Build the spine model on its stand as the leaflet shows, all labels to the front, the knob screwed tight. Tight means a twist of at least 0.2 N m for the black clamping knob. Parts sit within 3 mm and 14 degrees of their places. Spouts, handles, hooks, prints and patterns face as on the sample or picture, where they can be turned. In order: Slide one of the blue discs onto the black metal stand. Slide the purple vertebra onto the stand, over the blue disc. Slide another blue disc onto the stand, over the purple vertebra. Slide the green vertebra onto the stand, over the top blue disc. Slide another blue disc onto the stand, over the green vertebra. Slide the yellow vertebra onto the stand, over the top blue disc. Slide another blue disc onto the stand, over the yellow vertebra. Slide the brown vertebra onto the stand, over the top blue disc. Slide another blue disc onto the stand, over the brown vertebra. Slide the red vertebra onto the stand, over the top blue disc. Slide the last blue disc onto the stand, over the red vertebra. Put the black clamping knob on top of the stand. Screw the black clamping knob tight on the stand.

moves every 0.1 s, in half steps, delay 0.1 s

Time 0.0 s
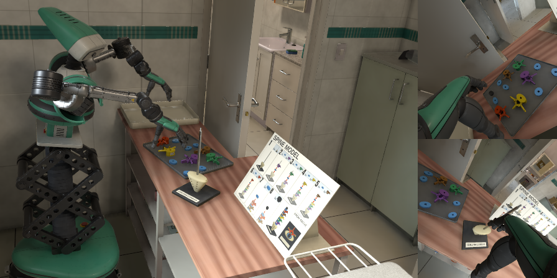C524 R471685632501600500594499534096t515488623i521606624m504606625r487607622l472604602e370621596 L449673728501600500406500465096t515512623i521394624m504394625r487393622l472396602e397633800

hold
Lm500502500
Li498500500m500519499r500511501l500502501
Li496500500m500544486r500542494l502524507
Li495500500m502554462r502563467l506554496
Lm502539457r503549448l507560468
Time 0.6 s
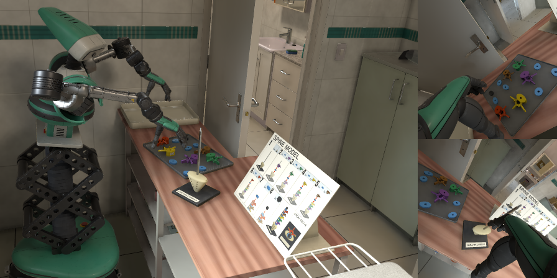C524 R471685632501600500594499534096t515488623i521606624m504606625r487607622l472604602e370621596 L449673728501600499406500465091t515512623i519394624m504418622r487412622l472403606e397633800

Li498500500m502516470r502521458l505536455
Ll501510466
Lm500501494
Lm500500496r500500498l500498495
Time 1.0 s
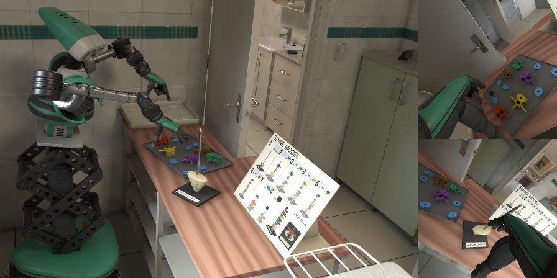C524 R471685632501600500594499534096t515488623i521606624m504606625r487607622l472604602e370621596 L449673728501600500406500465072t515512623i515395624m506456579r490461571l479462566e397633800

Lm500500497r500500498l500499497 B500498499
Lr500500498l501500498 B499491496
Lr500500498 B498482493
B498473489
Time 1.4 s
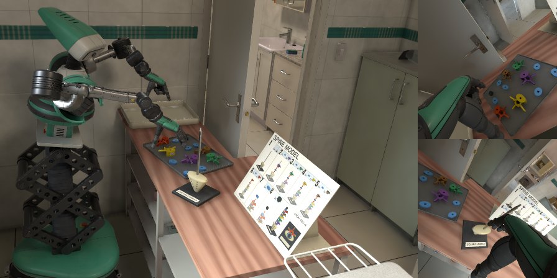C524 R471685631501600500594499534096t515488623i521606624m504606625r487607622l472604602e370621595 L450673727501600499406500465072t515512623i515394624m506456575r490461568l478461560e398633799

Lr500499499 B497465486
Lr500499499 B496458483
B495453481
B495449480
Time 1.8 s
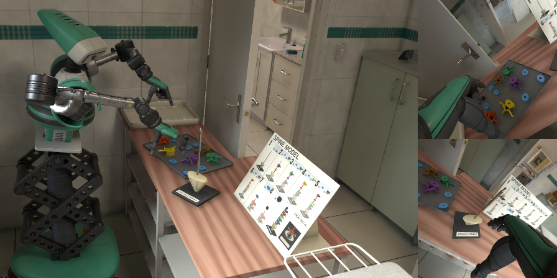C524 R472685613501600500595500531096t515488623i521606624m504606625r487607622l472604602e370621581 L454673710501600499405500469072t515512623i515394624m506457575r490460567l479461560e405633784

B495447479
B495446479
B495448478
B495451480
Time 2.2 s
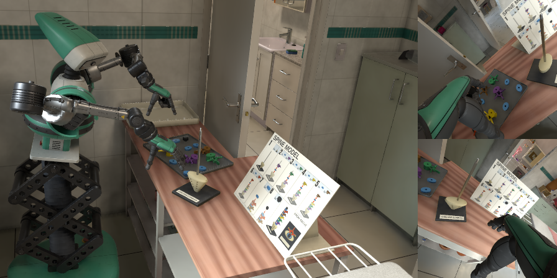C524 R471685581501600500597499524096t515488623i521606624m504606625r487607622l472604602e367621553 L460673678500600499403500475072t515512623i515394624m506457575r490460567l479461560e417633753

B495456482
B496461485
B497469487
B498477490
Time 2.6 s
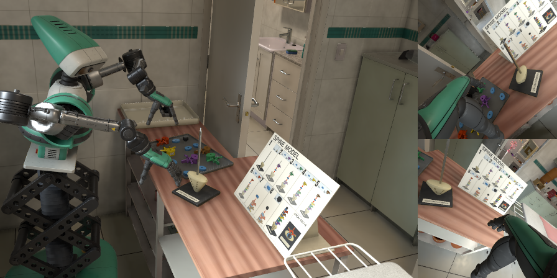C524 R469685559501600500598499520096t515488623i521606624m504606625r487607622l472604602e364621540 L463673657500600500402500479072t515512623i515394624m506457575r490460567l479461560e422633737

B499486494
B500493497
B501493497
B501485494
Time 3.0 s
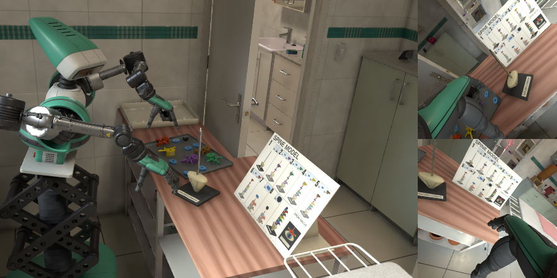C524 R468685550501600500598499518096t515488623i521606624m504606625r487607622l472604602e363621533 L464673648500600500402500481072t515512623i515394624m506457575r490460567l479461560e424633729

B502473490
B503463486
B504454482
B504449479
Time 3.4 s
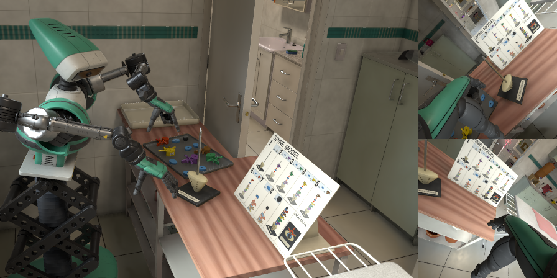C524 R468684539501600499599499515096t515488623i521606624m504606625r487607622l472604602e362621523 L466673638501600499401500484072t515512623i515394624m506457575r490460567l479461560e429633718

B504445478
B504443477
B504442477
B504444478
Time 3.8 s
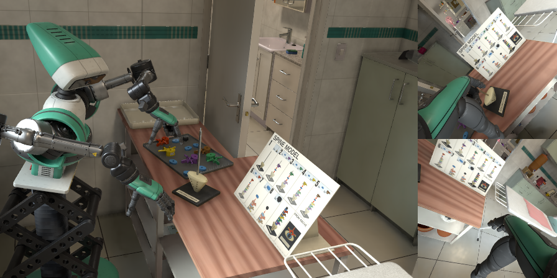C524 R467685511501600500600499509096t515488623i521606624m504606625r487607622l472604602e360621502 L471673609500600499400500490072t515512623i515394624m506457575r490460567l479461560e439633692

B504448480
R500498503 B504454482
B503462484
B503471488
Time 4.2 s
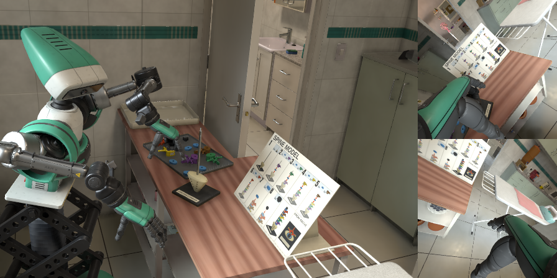C524 R464685482501600500600499503096t515488623i521606624m504606625r487607622l472604602e357621481 L474673580500600500400500496072t515512623i515394624m506457575r490460567l479461560e447633666

B502481492
hold
hold
hold
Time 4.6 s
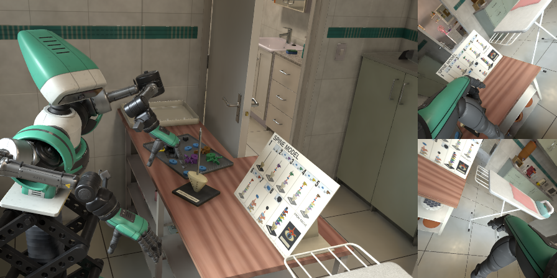C524 R463685471501600500600499501096t515488623i521606624m504606625r487607622l472604602e355621472 L475673568500600500400500498072t515512623i515394624m506457575r490460567l479461560e450633655

hold
hold
hold
L500508516498496501500t500495501i500504501
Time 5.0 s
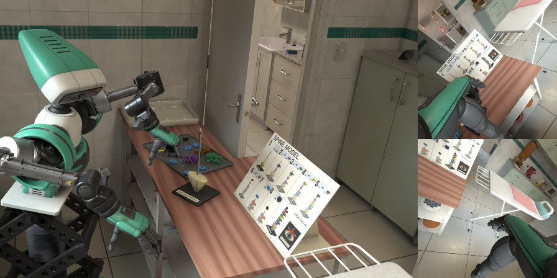C524 R463685472501600500600499501096t515488623i521606624m504606625r487607622l472604602e355621473 L474673570500600499400500498072t515512623i515394624m506457575r490460567l479461560e450633656

L499516544496490501500t500490502i500510502
L499530580494480499500t500488501i500512501
L498542604492472499500t500488500i500513500
L499552621489468499500t500490500i500511500e462534604
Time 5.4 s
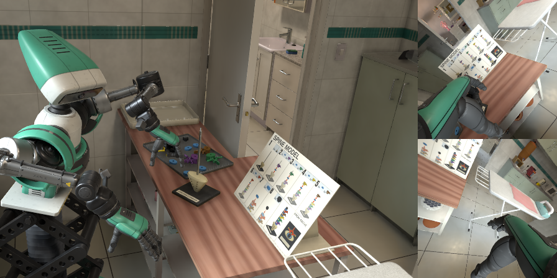C524 R463685472501600500600499501096t515488623i521606624m504606625r487607622l472604602e355621472 L475677578500600497400500491057t515503625i515405626m506457575r490460567l479461560e448635663

L503554630489466499500t500489500i500512500e447534611
L508552633490464497500t500488500i500512500
L514552631489464496500t500490500i500505500
L520552629491464495500t500498500i500504500
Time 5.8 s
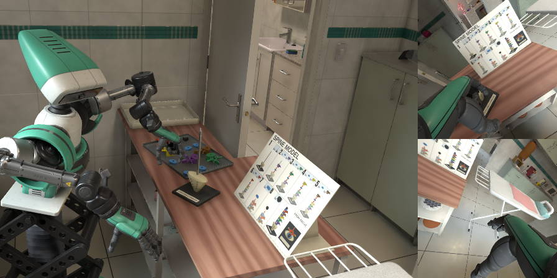C524 R463685472501600500600499501096t515488623i521606624m504606625r487607622l472604602e355621472 L476687603504599489405500468035t515488625i515420625m506457575r490460567l479461560e438643685

L526552630491464495500t500498500e412536582
L532550630491464495500t500502500i500501500
L537546628492466493500t500490498i500510498m500500498r500500498l500499499
L545546625492464493500t500498500i500501500m500500499r500500499l500499500
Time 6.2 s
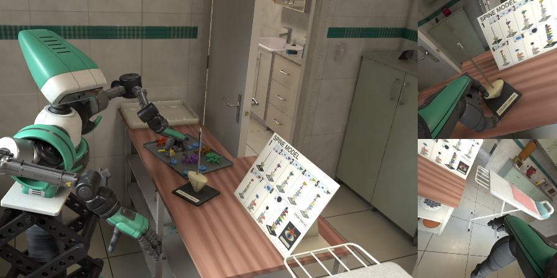C524 R463685472501600500600499501096t515488623i521606624m504606625r487607622l472604602e355621472 L481698629511598483416500445030t515485625i515424625m506457575r490460567l479461560e421651703

L551544623494464492500t500492499i500506499l500500499
L555544622493464491500t500503501i500496501m500500501r500500501l500500501
L557542621493466491500
L558542619494464489500e481506508
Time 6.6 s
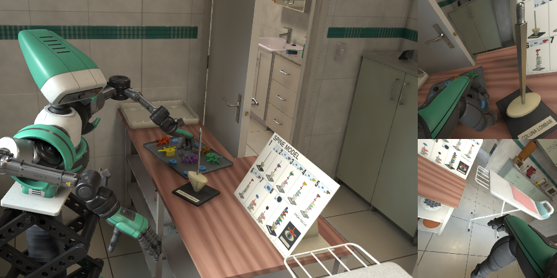C524 R463685472501600500600499501096t515488623i521606624m504606625r487607622l472604602e355621472 L492707655520596481432500426021t515478624i515429625m506457573r490460566l479461559e408657709

L556544616494464489500t500501500e496502501
L548550600497470490500
L536556578497476492500
L521550550498486494500
